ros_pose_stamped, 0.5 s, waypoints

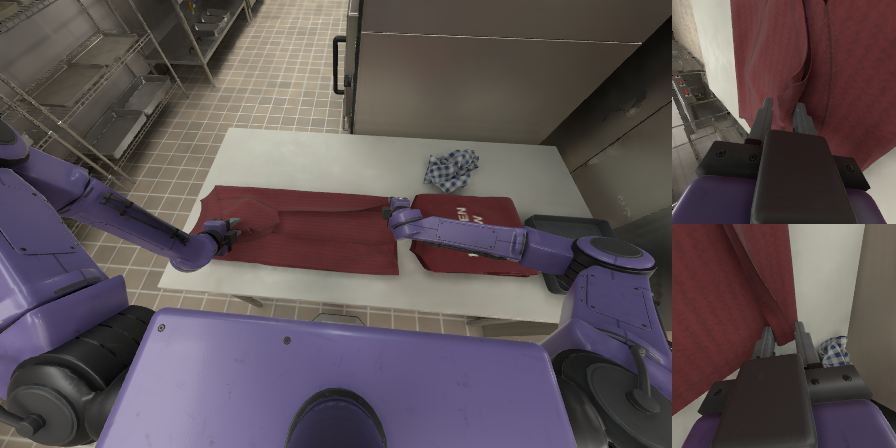R 535 -147 32, 71 1 -71, 71 0 71, 32. L 414 358 34, 71 1 -71, -71 0 -71, 31. Base. Head 5 62. Camera 114 6 674, 47 4 -88, 9 -100 0
right_pose: {position: {x: 0.5348, y: -0.1473, z: 0.0324}, orientation: {x: 0.651, y: 0.655, z: 0.274, w: 0.269}}
right_gripper: {position: 0.0315}
left_pose: {position: {x: 0.4137, y: 0.3575, z: 0.0342}, orientation: {x: -0.656, y: 0.651, z: -0.268, w: 0.273}}
left_gripper: {position: 0.0315}
base: {forward: 0.0000, left: 0.0000, turn_left: 0.000}
head: {pan: 0.088, tilt: 1.084}

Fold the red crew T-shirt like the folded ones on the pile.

right_pose: {position: {x: 0.5404, y: -0.1463, z: 0.0326}, orientation: {x: 0.679, y: 0.684, z: 0.189, w: 0.186}}
left_pose: {position: {x: 0.4174, y: 0.3578, z: 0.0363}, orientation: {x: -0.685, y: 0.679, z: -0.186, w: 0.187}}
base: {forward: -0.0001, left: 0.0000, turn_left: 0.000}
